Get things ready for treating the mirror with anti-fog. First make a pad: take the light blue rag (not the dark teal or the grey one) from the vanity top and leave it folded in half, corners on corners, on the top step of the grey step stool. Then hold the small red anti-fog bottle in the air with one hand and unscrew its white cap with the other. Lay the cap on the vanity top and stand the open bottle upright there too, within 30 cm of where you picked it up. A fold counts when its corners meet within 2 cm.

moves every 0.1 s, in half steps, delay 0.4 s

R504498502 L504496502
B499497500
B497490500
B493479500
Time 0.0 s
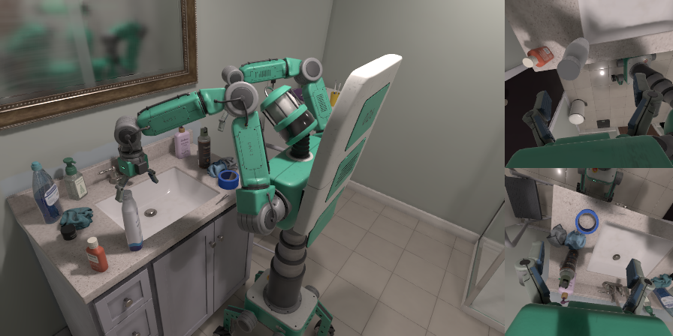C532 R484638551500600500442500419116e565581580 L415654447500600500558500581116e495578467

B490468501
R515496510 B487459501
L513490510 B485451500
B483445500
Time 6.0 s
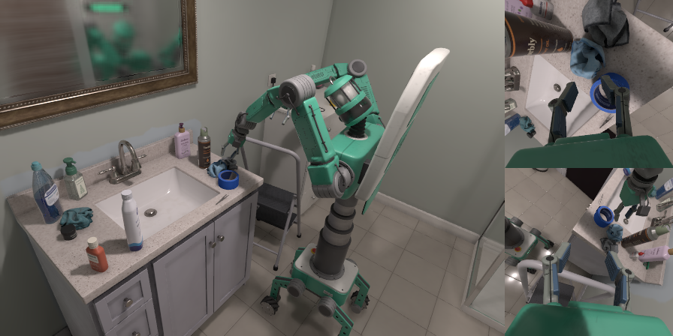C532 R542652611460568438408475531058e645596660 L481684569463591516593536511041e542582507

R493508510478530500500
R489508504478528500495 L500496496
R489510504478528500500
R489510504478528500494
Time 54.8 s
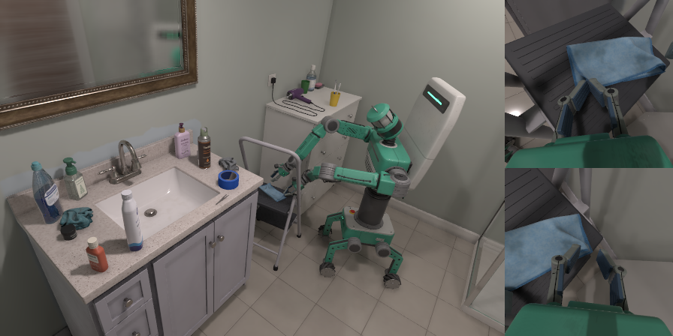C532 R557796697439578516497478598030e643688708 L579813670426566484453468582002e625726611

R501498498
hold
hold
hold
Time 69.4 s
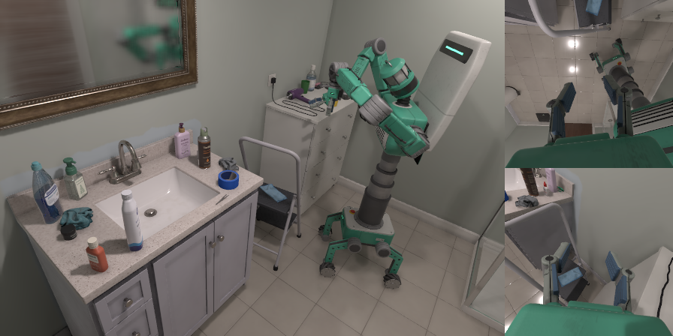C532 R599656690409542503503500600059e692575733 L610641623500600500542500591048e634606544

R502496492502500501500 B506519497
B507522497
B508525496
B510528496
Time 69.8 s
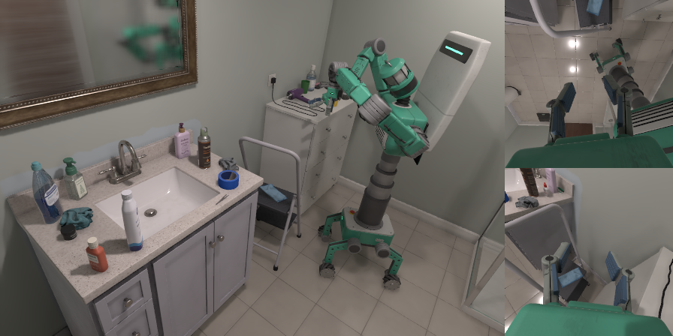C532 R598656689409542503503501600059e690575729 L608641621500600499542501591048e632606541

B511532496
B512535495
B513538494
B514541494
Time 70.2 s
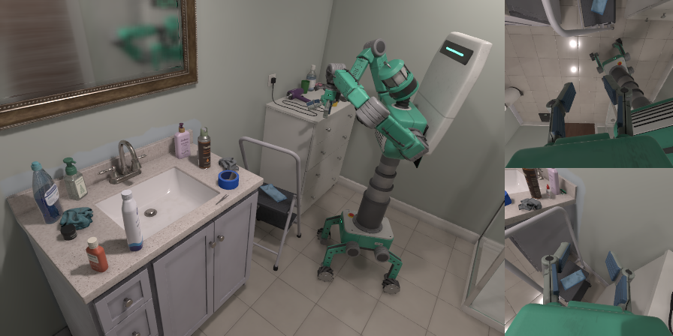C532 R593656680409542504504500600059e686575719 L603641612500600500543500590048e625606531

B515544494
B516547494
B517550493
B518553492
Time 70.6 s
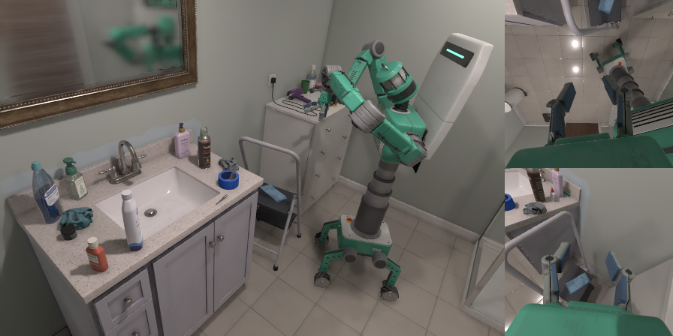C532 R586656667409542505506500600059e679575704 L594641600500600500544500590048e615606517

R500496496 B518554492
B519557492
B520559492
B521561491
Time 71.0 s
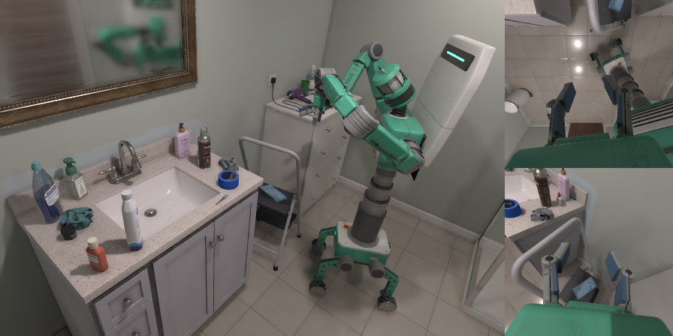C532 R574656648410542508508500600059e669575685 L581641580500600500547500589048e601606500

B521562491
B522565491
B523566491
B523567491
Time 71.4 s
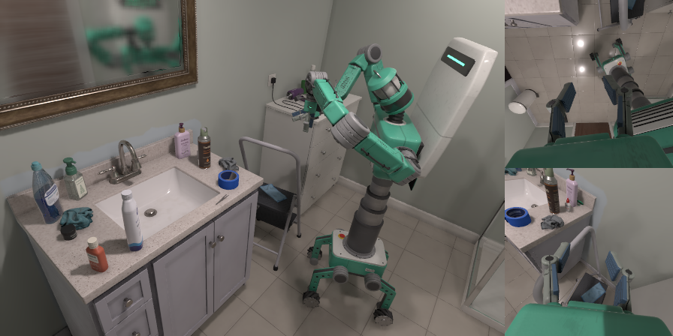C532 R563656630410542510511500599059e657575662 L569641562500600500548500587048e585606479

B523568490
B524569490
B524570490
B524570490
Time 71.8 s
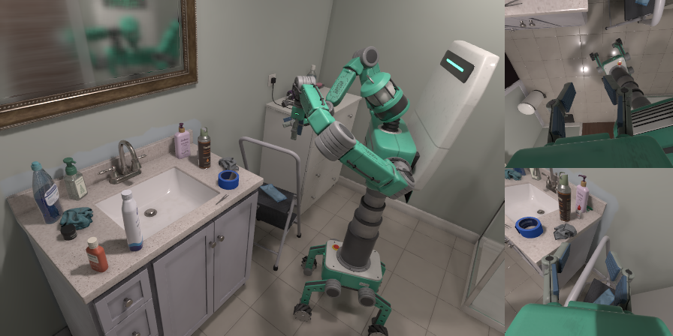C532 R548656608410542512513500599059e643575637 L552641540500600500551500586048e565606456

B524571490
B524571490
B525571490
B525571490
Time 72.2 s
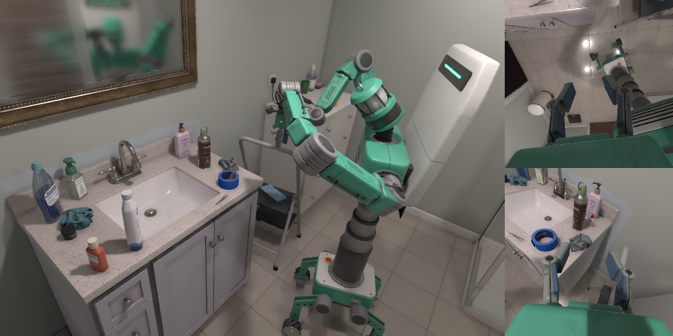C532 R532656585410542515516500599059e628575611 L533641517500600500554500584048e544606432

B524570490
B524569490
B524569490
B523568490
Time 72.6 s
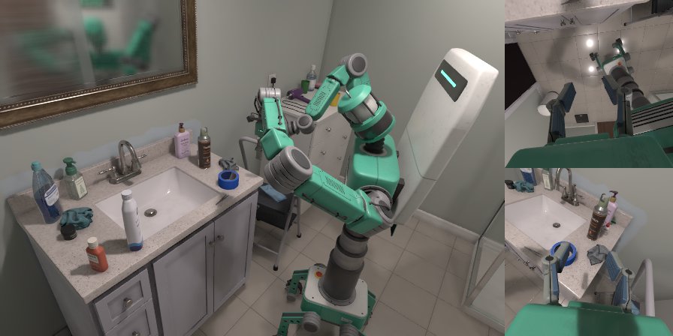C532 R512656559411542518520500598059e611575585 L511641491500600500556500583048e522606409

B523567491
B522566491
B522565491
B521563491
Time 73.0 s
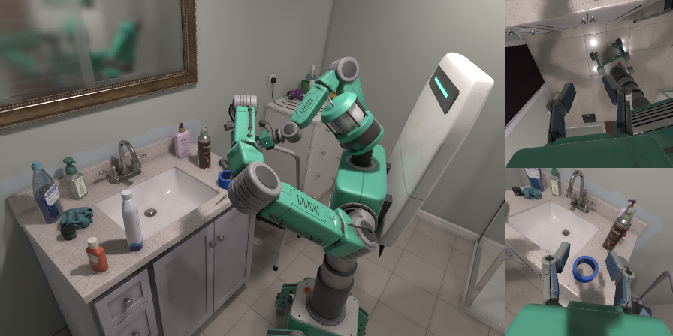C532 R494656537412542521523500597059e593575560 L491641469500600500559500581048e499606387

B521560491
B521559491
B520557492
B518555492
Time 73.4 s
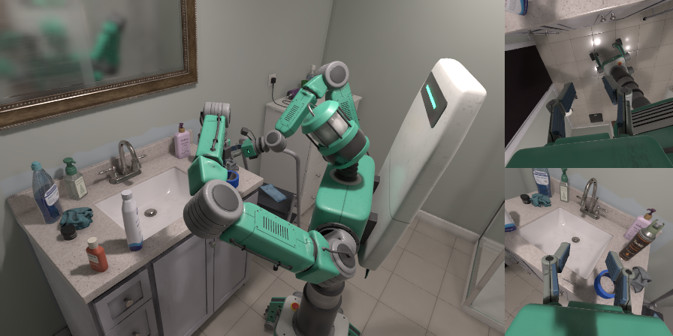C532 R476656516412542523526500597059e577575537 L471641448500600500561500579048e478606366

B518553493
B517551493
B516547493
B515544494
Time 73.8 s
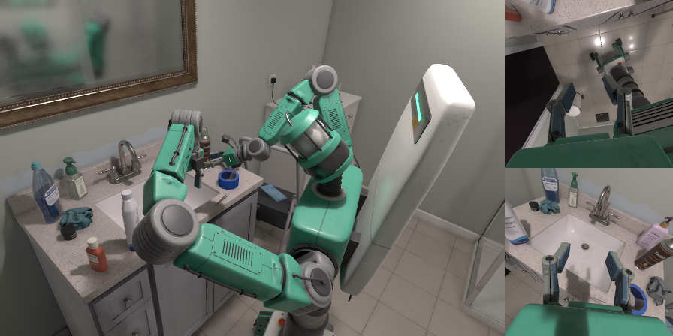C532 R460656499413542526528500596059e561575517 L453641431500600500563500577048e458606349

B514541494
B513539494
B512536495
B511532496
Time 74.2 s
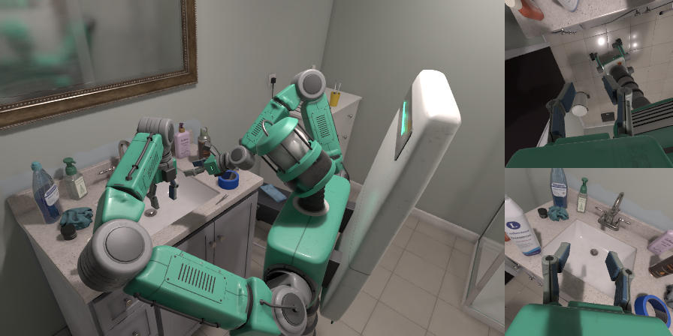C532 R448656486413542527530500595059e548575501 L440641418500600500565500576048e441606335

B510529496
B509526496
B507522497
B506518498
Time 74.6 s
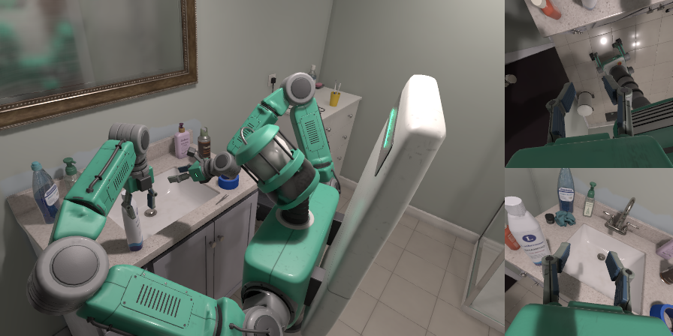C532 R437656476414542529532500595059e538575489 L428641408500600500566500575048e428606325

B505515498
B504512498
B503508499
B502504499
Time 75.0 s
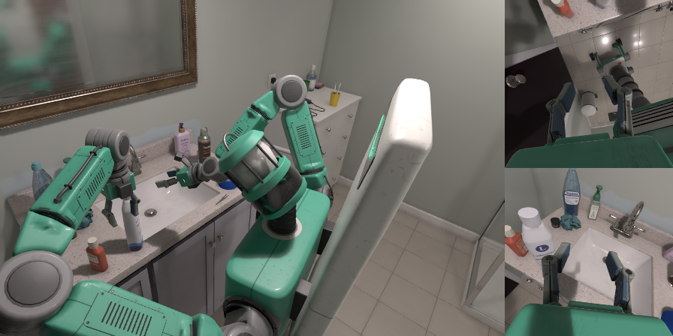C532 R430656468414542530532500595059e531575482 L420641401500600500567500575048e420606319

hold
hold
hold
hold
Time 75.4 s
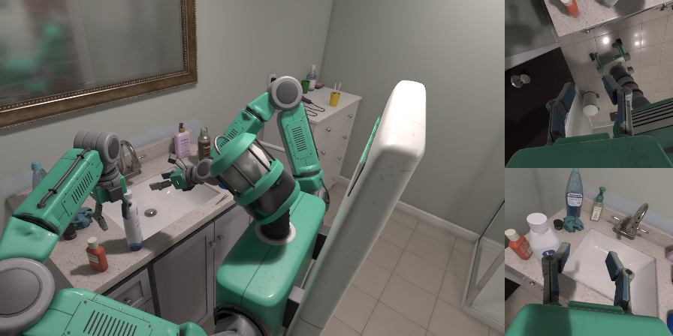C532 R427656465414542530533500594059e529575479 L417641398500600500567500574048e417606316

hold
R500508453502500505500 L461498504500516500500e502496505
R496518410506502512500 L419500508500532500500
R491526394507502514500e412526447 L399502508500538500500e495508524
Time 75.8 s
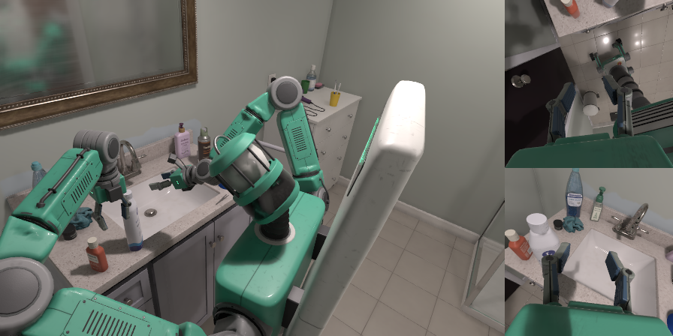C532 R427656466414542530533500594059e529575479 L417641399500600500567500574048e417606316

R484528397505502513500e412536452 L400504506502538501500e495508529
R478532410504502515500e413538432 L403500509501538503500
R472538418506500516500e414546424 L413498510501542503500e496510542
R464546426506500516500e404570455 L446498507501568503500e500504529
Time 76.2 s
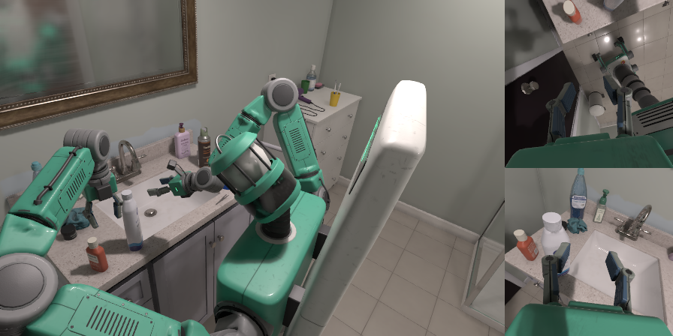C532 R427659454412536532534499594059e517577470 L406641400501600499578500563048e417607319

R458550434506500516500e395594488 L484496506501594503500e498504513
R457550437506500516500e401610499 L503496504499606502500e500500504
R458548440506500516500e410618497 L505498503499608502500
R454546447506500516500e426614494 L506496501501608503500e498502504
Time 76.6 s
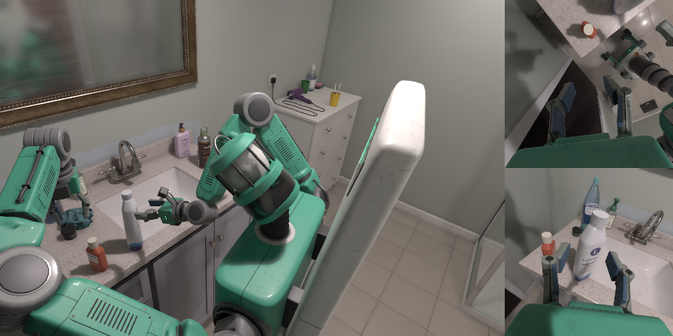C532 R421667434409525534535499594059e498588456 L385642401501600500594499535048e416608325

R449544458507500514500e441610490 L504496500502610501500
R447542473505500513500e454602498 L504496500500610500500
R449538487504500511500e465594503 L504498502499602502500e502496505
R468522498503500508500e480560504 L503496504499564502500
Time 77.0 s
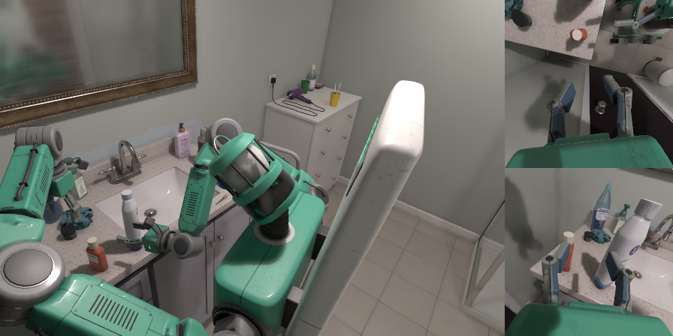C532 R410679420408514536536500593059e479612454 L384642402500600500590500457048e416608325

hold
hold
R501496503
R498500504 L503498499500502500500
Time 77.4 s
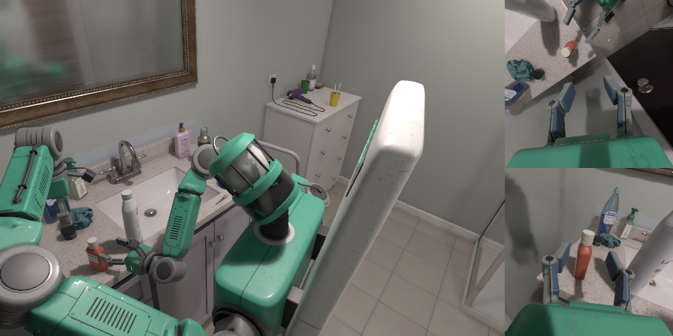C532 R398688414407504538538500593059e471631454 L384642402500600500533500406048e416608325

R485514508e492536516 L503498499500516500500
R469530514e487566532 L504496500500530500500
R464536520e489568528 L503498504500536500500
R464532520e493556519 L503498504500538500500
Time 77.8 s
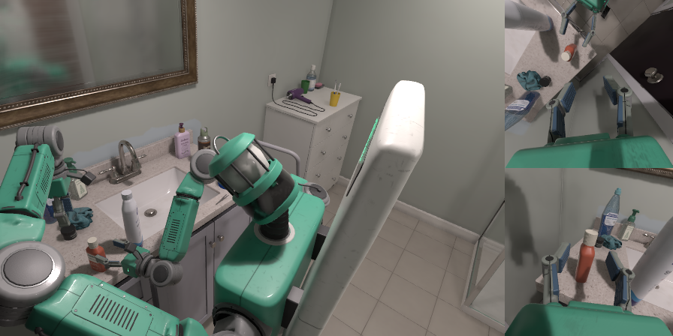C532 R398688414407503537537500593059e471631454 L384642401500600500531500405048e416608325

R469526514e496548514 L504496500500536500500e501500503
R472520513e497546512 L504494500500536500500e508488502
R471516515e498536508 L504496500500538500500
R473514514 L504498502500538500500
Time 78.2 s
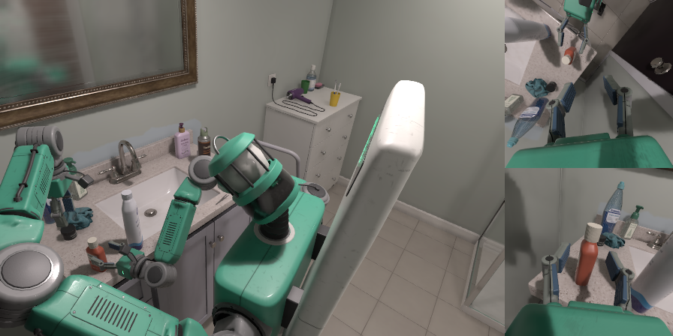C532 R390696418407504537537500593059e469644460 L384642402500600500506500400048e415609326

R485508508 L502498501500536500500
R497500501500500500463 L503496499499538502500
R504496500 L504496500499552502500
L504496500500568500500
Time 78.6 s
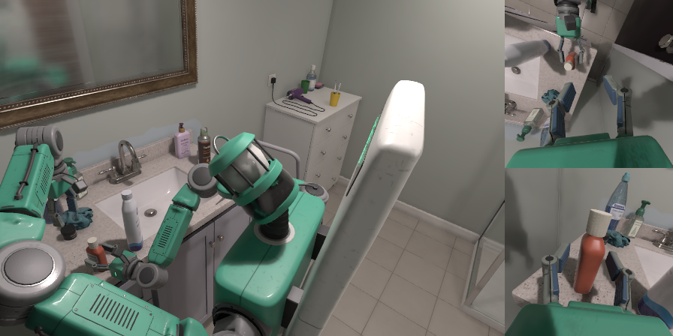C532 R384700420407503537537500593059e468651461 L384642402501600500481500402048e416608326

L504498502500574500500
L504498502502570501500e489518504
L504496500500544500500
hold
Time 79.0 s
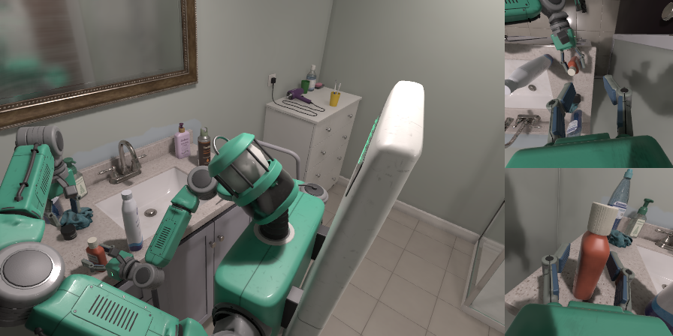C532 R382701421407503537537500593059e468651461 L384642401500600499447500415048e415609326

L504496502500502500500
hold
hold
hold
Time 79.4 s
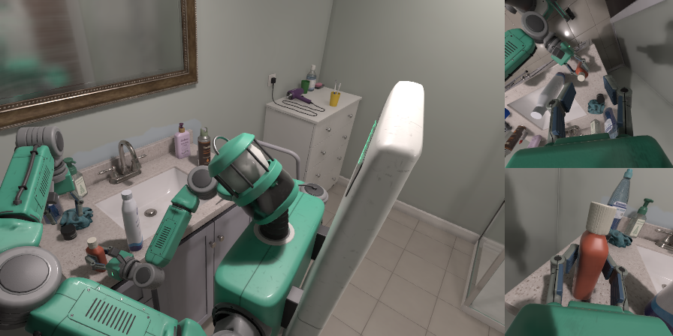C532 R382701421407503537537500593033e468651461 L384642401500600500418500443048e414611326

hold
hold
L504496500
hold
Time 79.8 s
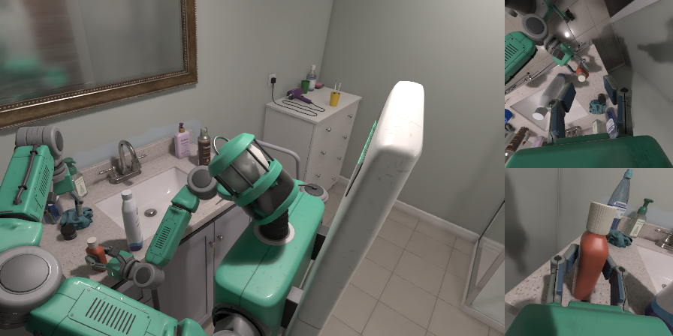C532 R382701421407503537537500593033e468651461 L384642402501600500418500443048e414611326

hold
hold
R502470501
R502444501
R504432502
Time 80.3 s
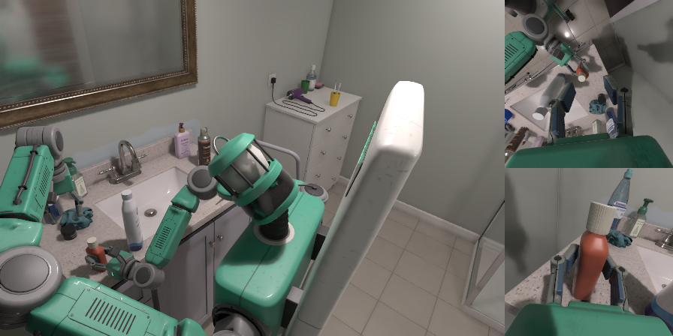C532 R382701421407503537537500593033e468651461 L384642401500600500418500443048e414611326

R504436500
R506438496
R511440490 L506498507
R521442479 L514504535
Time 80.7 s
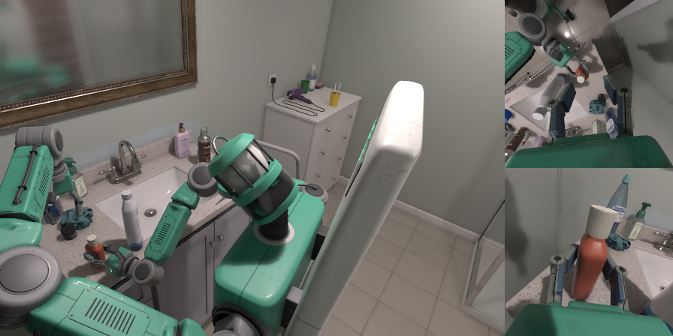C532 R382694421407504537537500593034e469645463 L384642401501600500418500443048e414611326

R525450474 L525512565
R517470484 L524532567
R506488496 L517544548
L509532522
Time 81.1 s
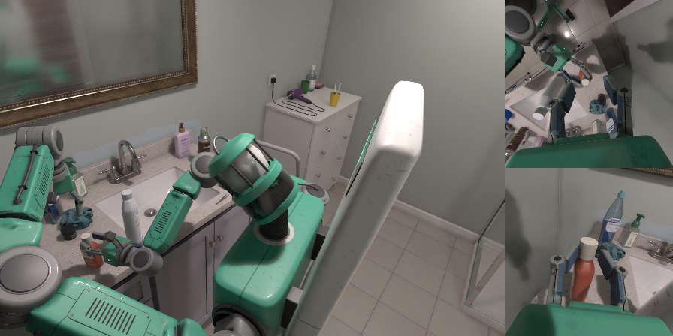C532 R384680418407504537537500593034e471637464 L385642404501600500418501443048e415611328

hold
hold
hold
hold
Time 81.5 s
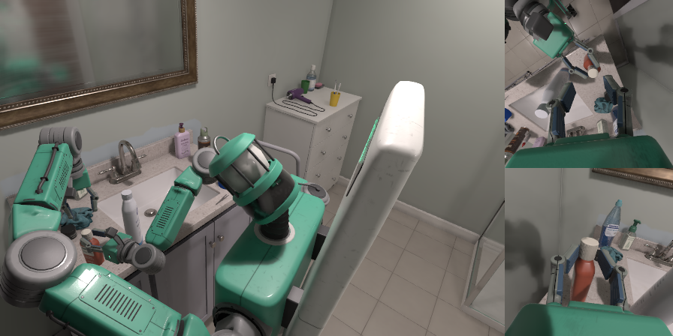C532 R386676416407504537537500593027e471635463 L388650415501600499418500443048e415613336

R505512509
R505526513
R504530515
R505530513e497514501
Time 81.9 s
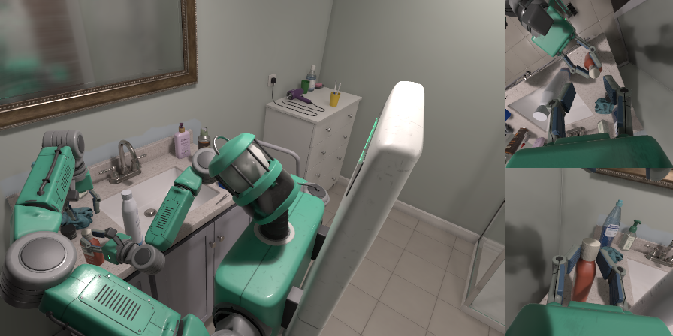C532 R386676416407504537537500593027e471635463 L388650415500600500418500443048e415613336

R506526512 Le496510505
R506520507
R504518506
R503516504500500500533
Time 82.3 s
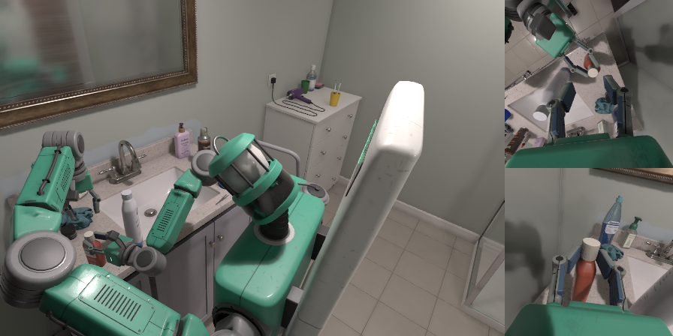C532 R386682418407504537537500593027e470639464 L388650415500600500418500443048e415613336

hold
hold
hold
hold
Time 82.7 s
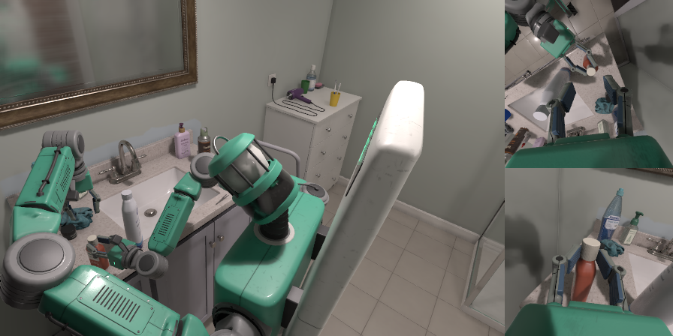C532 R387688420407503537537500593027e470641464 L389650415500600500418500443048e414613336

hold
hold
hold
hold
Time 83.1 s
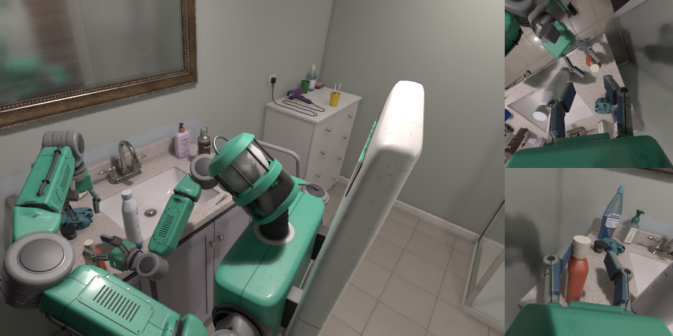C532 R387689420407504537537500593060e470642464 L389650415500600500418500443048e414613336

hold
R501492498
R501488494500498500500
R498488490500490500500
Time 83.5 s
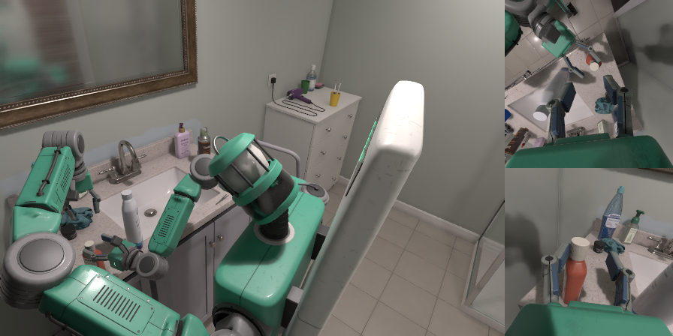C532 R387688420407503537537500593060e470642464 L389650415500600500418500443048e414613336

R497490488500484500500
R497494488500480500500
R496496489500480500500
R498496495500488500500
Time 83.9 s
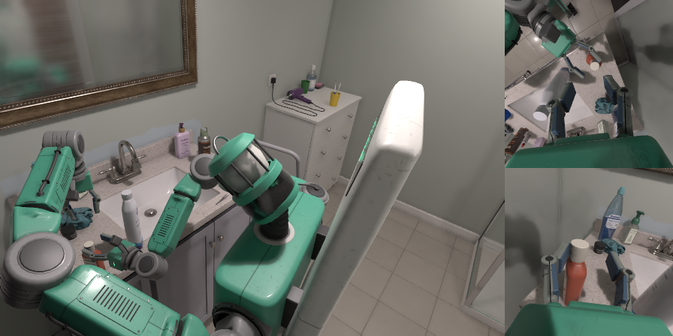C532 R386687418407504536536500593060e470640464 L389650415500600500418500443048e414613336

hold
R503496499
hold
R502500501
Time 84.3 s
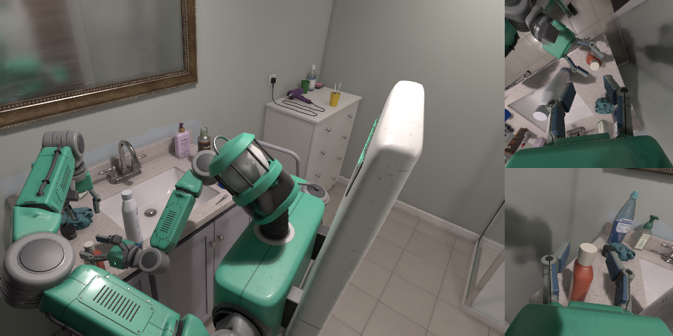C532 R385687416403504523523500597060e471639467 L389650415500600500418500443048e414613336

R499520502499498502500
R495542502499496502500
R495550502500496500500
R497544501
R497536501500498500500
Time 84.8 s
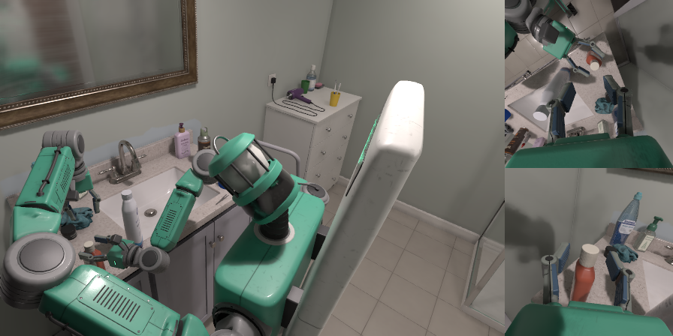C532 R384687416403504522522500598060e471640467 L389650415500600500418500443048e414613336

R499530502
R501516503
hold
hold
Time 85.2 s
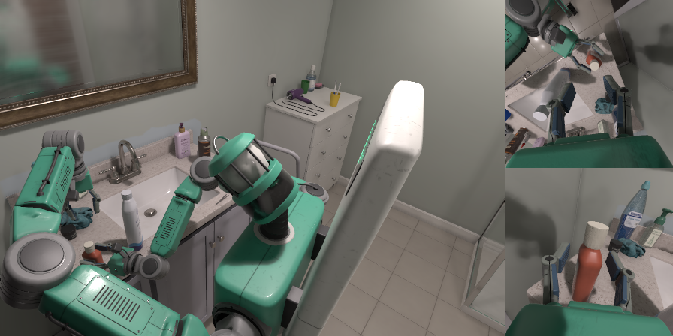C532 R383698416402504520520500598060e469648466 L388650415500600500418500443048e414613336

R502496501500500500460
R502496501
hold
hold
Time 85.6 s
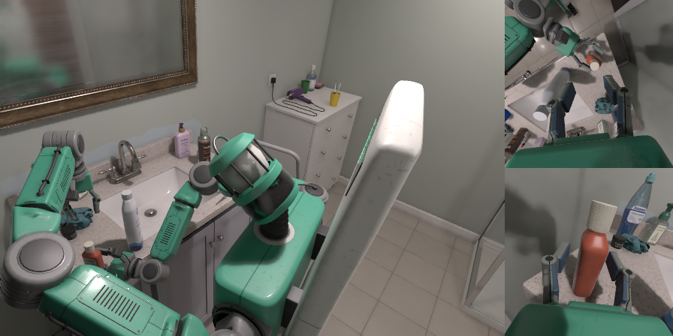C532 R382702416402503519519500598060e469650465 L389650415500600500418500443048e414613336

hold
hold
hold
hold
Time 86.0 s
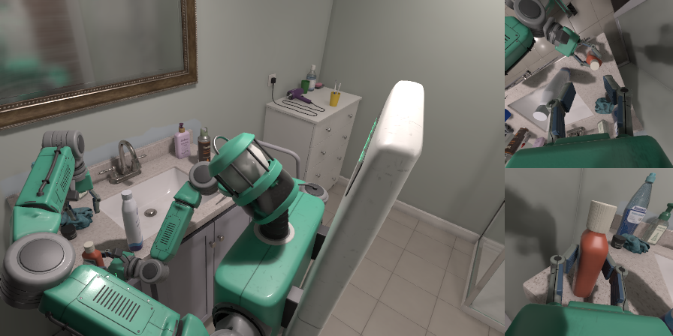C532 R382702416402504519519500598033e469650465 L389650415500600500418500443048e414613336

hold
hold
hold
hold
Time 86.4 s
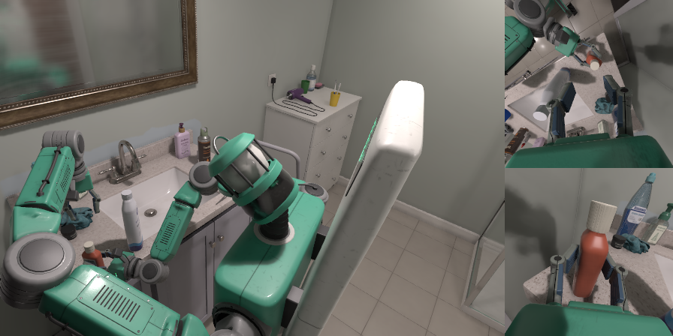C532 R382702416402504519519500598033e469650465 L389650415500600500418500443048e414613336

R504470502
R504446502e505462504
R506436501
R509438500
R512440499
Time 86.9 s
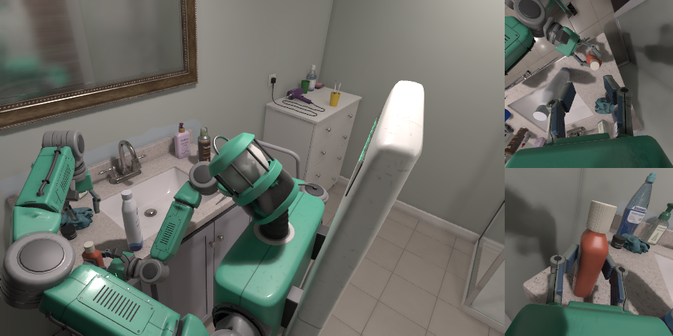C532 R382701416402504519519500598033e469648466 L389650415500600500418500443048e414613336

R514440498
R521440499
R523446498
R517464497
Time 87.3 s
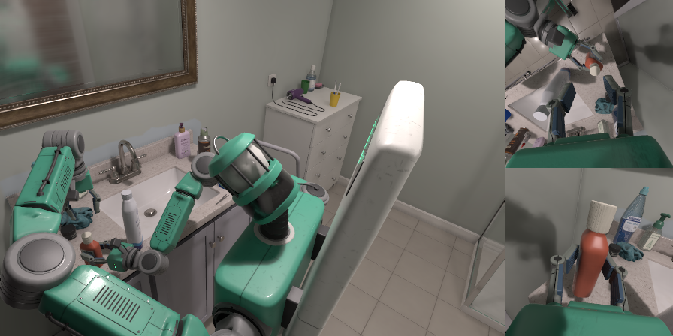C532 R384687416402504519519500598033e471639468 L389650415500600500418500443048e414613336

hold
hold
hold
L503524499
